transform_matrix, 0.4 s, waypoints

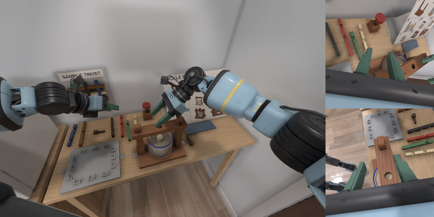R 514 127 235, -35 63 -69, 88 48 0, 59. L 520 316 247, 69 -29 -66, -7 -94 34, 32. Base. Camera 159 20 592, 75 17 -64, 22 -98 0
right matrix: -0.332 0.876 -0.350 0.514 0.609 0.482 0.630 0.127 0.720 -0.004 -0.694 0.235; gripper: 0.059
left matrix: 0.720 -0.067 0.691 0.520 0.193 -0.936 -0.293 0.316 0.667 0.345 -0.661 0.247; gripper: 0.032
base: 0.000 0.000 0.000

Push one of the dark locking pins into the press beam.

right matrix: -0.330 0.878 -0.347 0.513 0.609 0.479 0.632 0.048 0.721 -0.003 -0.693 0.269
left matrix: 0.740 0.334 0.584 0.527 0.579 -0.757 -0.302 0.362 0.341 0.562 -0.754 0.205
